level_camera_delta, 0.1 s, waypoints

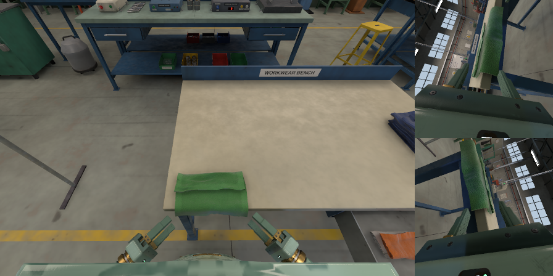R 154 594 125, -67 5 74, 1 -100 7, 66. L -124 593 114, 68 6 73, 0 100 -9, 66. Base. Head 0 52. Camera 1418, 0 78 62, 100 0 0

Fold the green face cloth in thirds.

R494451507491500500524 L504451509491499500524 B500500500 E500498
